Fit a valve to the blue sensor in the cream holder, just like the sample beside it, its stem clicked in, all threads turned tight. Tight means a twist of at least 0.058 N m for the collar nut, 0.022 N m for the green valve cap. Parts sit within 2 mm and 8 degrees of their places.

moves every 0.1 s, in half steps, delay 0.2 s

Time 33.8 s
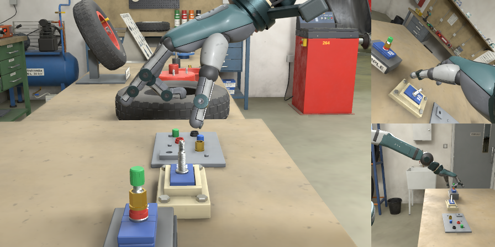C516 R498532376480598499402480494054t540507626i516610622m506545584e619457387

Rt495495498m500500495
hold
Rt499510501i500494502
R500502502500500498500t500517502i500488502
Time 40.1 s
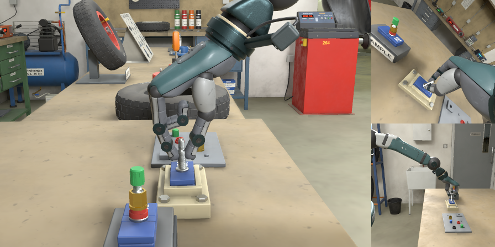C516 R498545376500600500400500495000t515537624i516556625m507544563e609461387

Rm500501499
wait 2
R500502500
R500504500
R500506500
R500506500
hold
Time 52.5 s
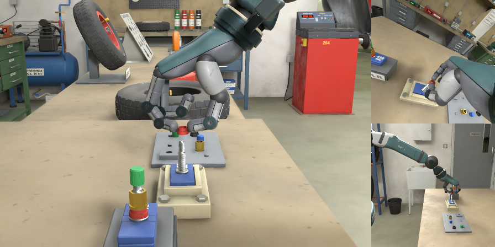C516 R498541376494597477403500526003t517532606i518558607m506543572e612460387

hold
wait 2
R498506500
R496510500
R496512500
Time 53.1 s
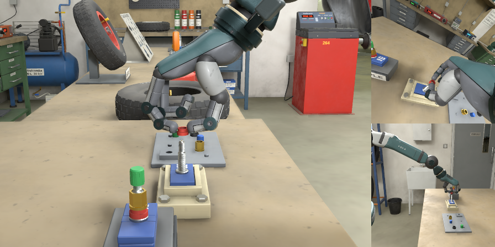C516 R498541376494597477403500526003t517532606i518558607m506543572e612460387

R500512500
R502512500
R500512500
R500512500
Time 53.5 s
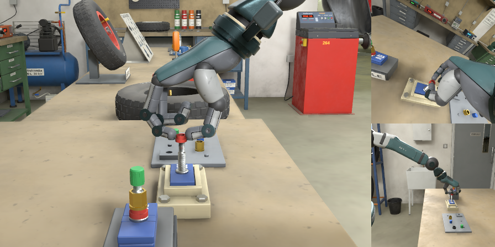C516 R497544376494597477403500526003t517532606i518558607m506543572e611460387

R500512500
R500512500
R500512500
R500514500t500500501
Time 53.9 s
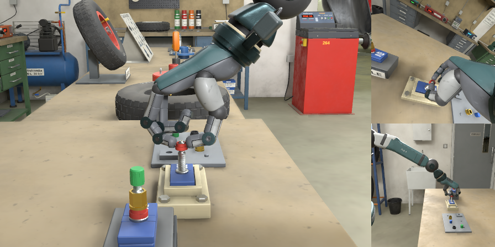C516 R497546376494597477403500526004t517532606i518558607m506543572e610461387

R500514500
R500516500
R500518500
R500516500
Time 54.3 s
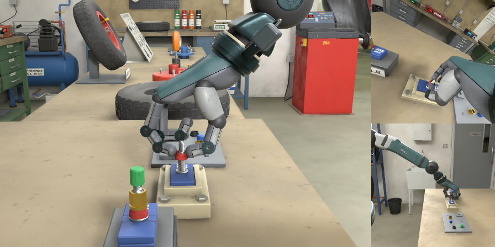C516 R497549376494597477403500526004t517532607i518558608m506543572e609461387

R500512500t500500499
R500508500
hold
hold
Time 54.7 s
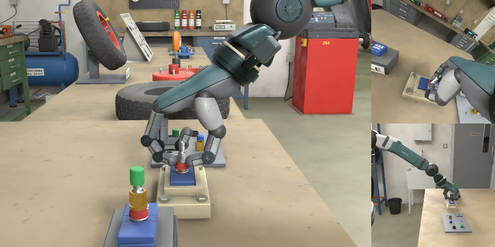C516 R497552376494597477403500526004t517532606i518558608m506543572e608462387

hold
hold
Ri500499500
Rt500498500i500502500
Rt500495501i500505500
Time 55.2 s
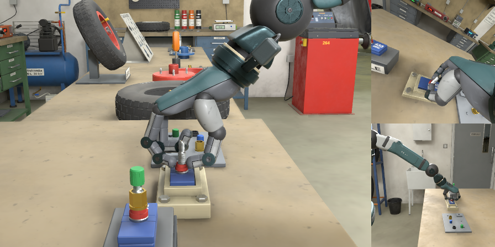C516 R497552376494597477403500526004t517531606i518559608m506543572e608462387

Rt499491502i499510500m500500501
Rt500496500
hold
Rm500500501
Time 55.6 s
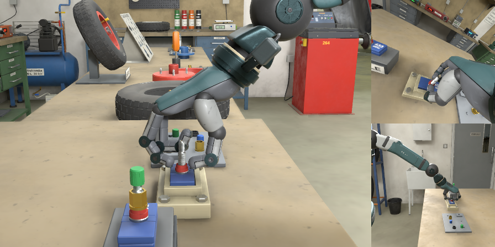C516 R497552376494597477403500526014t517525608i518565608m506543573e608462387

R500494500
R500482500
R500468500
R500456500
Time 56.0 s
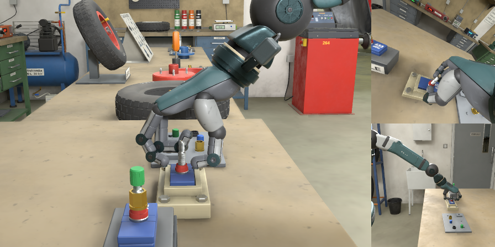C516 R497551376494597477403500526015t517525606i517569608m506543574e608461387

R500454500
R500456500
R500466500
R500478500
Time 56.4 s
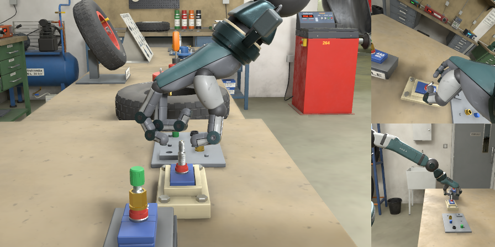C516 R497543376494597477403500526015t517525606i517569608m506543574e612460387

R500486500
hold
hold
hold
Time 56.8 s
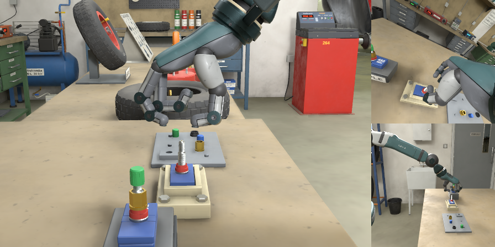C516 R497538376494597477403500526015t517525606i517569608m506543574e613460387

Rt500499501i500501502
Rt500494508i498508510
Rt500481517i497522517
Rt499470516i498530514
Rt500470509i500524506
Rt498480501i501515499
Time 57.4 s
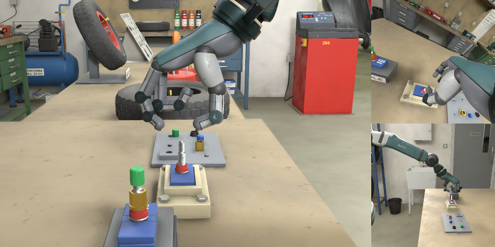C516 R497538376494597477403500526035t518514619i514584623m506543574e613460387

Rt498491498
hold
hold
Rt500499500
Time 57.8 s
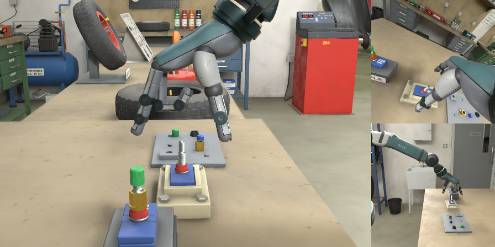C516 R497538376494597477403500526069t516489623i515603624m506543574e613460387

hold
R500498500t500512501i500492501
R500494506504498502500t500516501i500487501
R502492514508494502500t500514501
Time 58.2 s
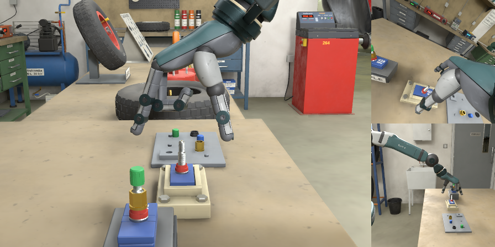C516 R497538376494597477403500526070t515488623i515603624m506543574e613460387

R504494522512490502500t500512500i500494499
R506496526516486504500t500513500i500493499
R506498528518484504500t500512500i500490500
R506498530518484504500t500511500i500489500
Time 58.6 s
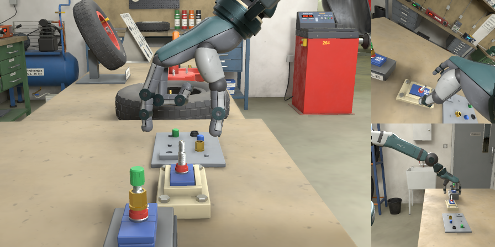C516 R498537380494598483402497521045t515506625i515590626m506543574e614459388

R506500532518486504500t500510500i500489500
R506500532518486502500t500509500i500488500
R506502530518484502500t500508500i500489500
R506504530518484502500t501504499i501492499
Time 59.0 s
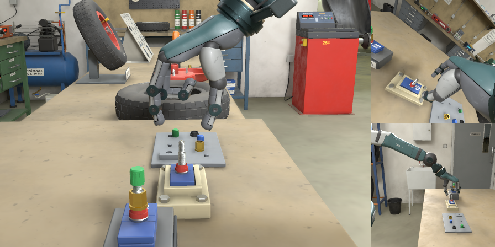C516 R499537386492600495401492509025t515520625i515576626m506543574e616458389

R508504530518486504500t500503500i500496500
R506504530518486504500t501507498i501491498m500500499
R506506530518486502500t501516496i502483495m500500497
R506508530518486502500t500504499i500496499m499500500
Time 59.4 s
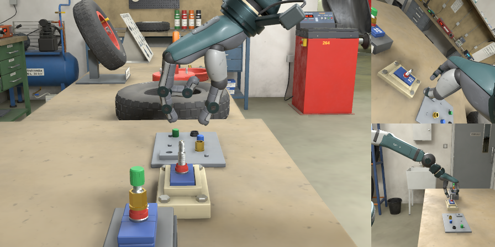C516 R500538393490599507401490496014t515526624i516567625m506543574e617458390

R508508532518486502500t499495502i499507502m500500502
R508508530520486502500i498512503m500500502
R506508530520486502500
R506510530520486500500
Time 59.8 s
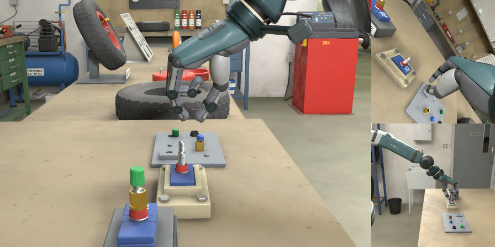C516 R502539399487597519402490485008t515530624i516563625m506543574e618458391

R506510530520486500500t500499500
R506510530518486500500
R506508532518488502500
R508510532520488502500
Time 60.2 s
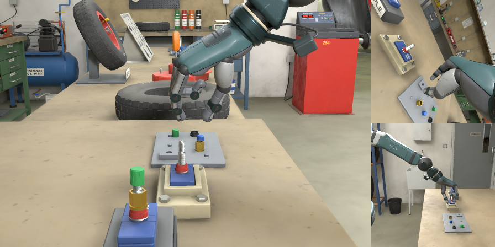C516 R503541406484594531404492473014t515527625i515567625m506543574e619458391

R508510530520486500500
R506508528520488500500
R506508526516490500500
R506506522514492500500
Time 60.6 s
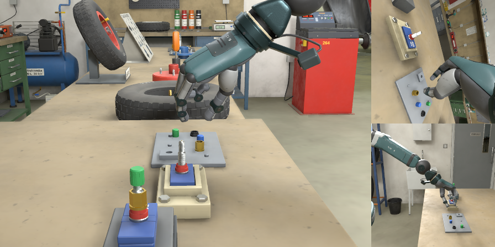C516 R504543412480589542407496463014t515526625i515567625m506543574e619458392

R504504516510494500500
R502502512508496500500
hold
hold
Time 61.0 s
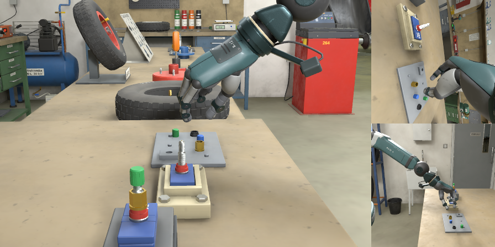C516 R505544417477584548409499458014t515526625i515567625m506543574e619458393

hold
hold
R500500500500500500500
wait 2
R500516500
R500534500
R500552500498502500500
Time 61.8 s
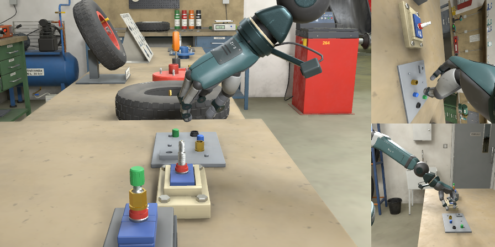C516 R505544417476584549410500457014t515526625i515567625m506543574e619458393

R500558500
R500544500
R500520500
hold
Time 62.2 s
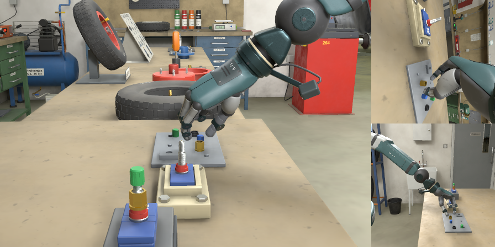C516 R505555417477584548409500458014t515526625i515567625m506543574e614459394

R500502500
hold
hold
hold
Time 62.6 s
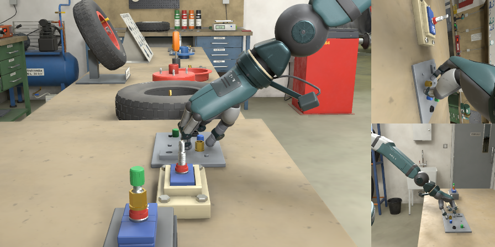C516 R505556417477584549409500458014t515526625i515567625m506543574e613460394

Rt500506500i500495500
hold
Rt500506500i500495500
Rt500505500i500495500
Rt500505500i500495500
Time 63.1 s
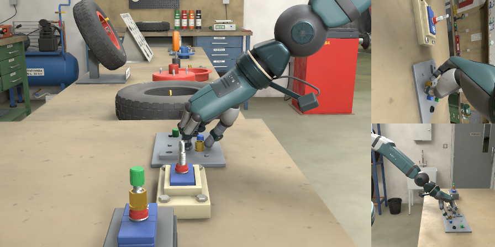C516 R505556417477584549409500458007t515531625i515563625m506543574e613460394

Rt500505500i501495500
Rt500501499i500499499
Rt501505498i501495498m500500499
Rt501509497i501491497m500500497
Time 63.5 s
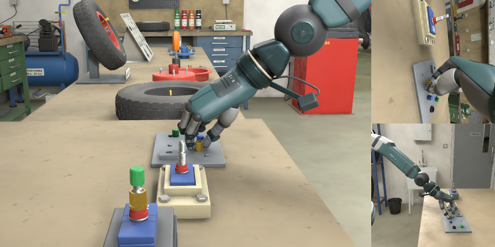C516 R505556417477584549409500458002t515535625i516560626m506543574e613460394

Rt501511497i502490497
Rm500500497
R500496500m500500497
R500494500i501490497m500500497
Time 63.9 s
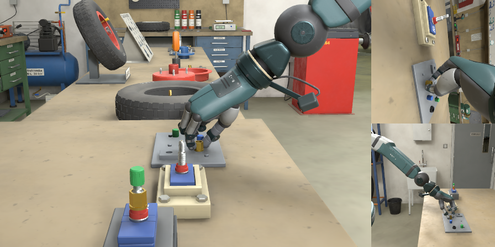C516 R505556417477584549409500458001t515536624i516559625m506544572e613460394

R500490500m500500497
R500484500
R500470494m500500497
R498454484500496498500
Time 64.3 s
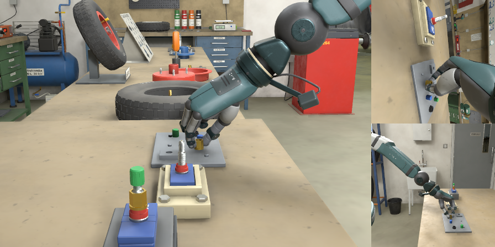C516 R505555417477584549409500458001t515536624i516559625m506544568e614459394

R494448454500490498500
R490450426500484500500m500500497
R486452410500482500500
R486458406500482500500
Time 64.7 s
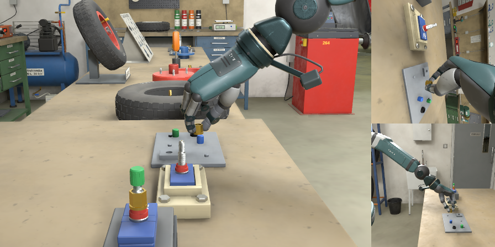C516 R504545411475585547412500453001t515536624i516559625m507544566e619458391

R486464402500480500500m500501499
R486474400500480500500
R488486410498482500500
R490500424498486500500
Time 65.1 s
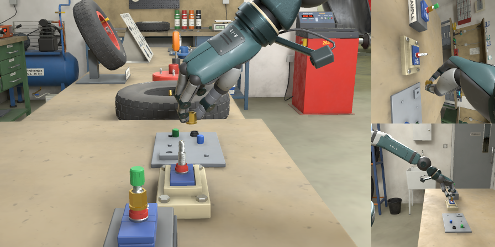C516 R501537392469584544419500441001t515536624i516559625m507544563e620457388

R492504442498490500500
R494504460500492500500
R498502478
R500500490
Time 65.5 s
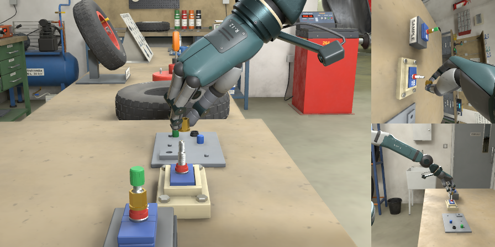C516 R498536378465585540425500434001t515536624i516559625m507545563e618458386

hold
hold
hold
hold
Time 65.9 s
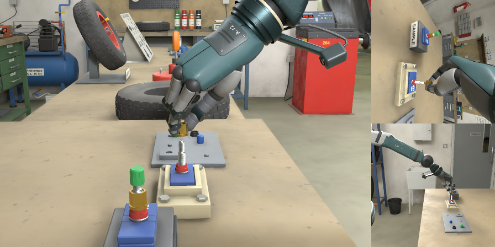C516 R498537376464585540426500433001t515536624i516559625m507545563e618458386

hold
R500504502
R498510502500500502500
R498512502
R500512500
R502512500
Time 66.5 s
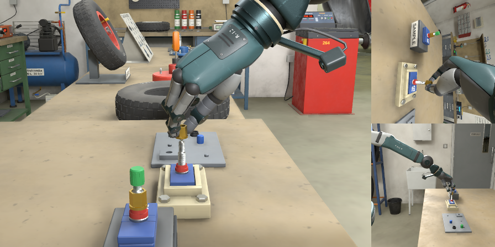C516 R498538376464584540426500433001t515536624i516559625m507545563e617458386

R500514500
R500514500
R500512500
R500510500
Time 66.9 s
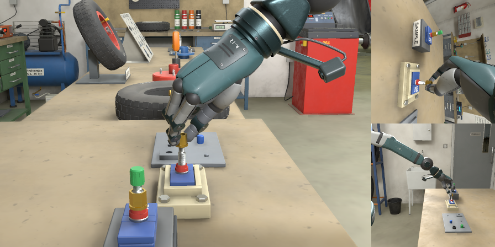C516 R498541376464584540426500433001t515536624i516559625m507545563e616458386

R500510500
R500510500
R500510500
R500510500
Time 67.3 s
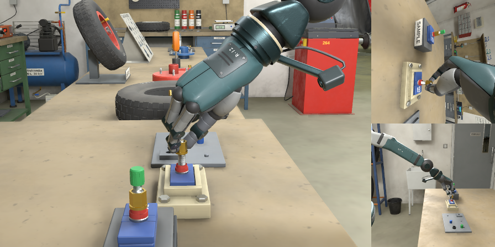C516 R498543376464584540426500433001t515536624i516559625m507545563e615459386

R500510500
R500508500
R500508500
hold
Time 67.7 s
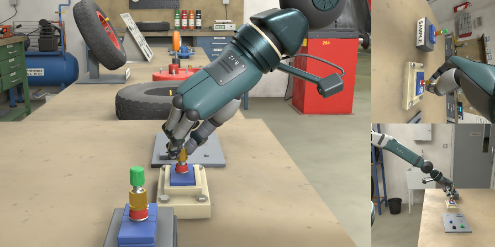C516 R498545376464584540426500433001t515536624i516559625m507545563e615459385

hold
hold
R498500500490512490500
R496500502476526482500
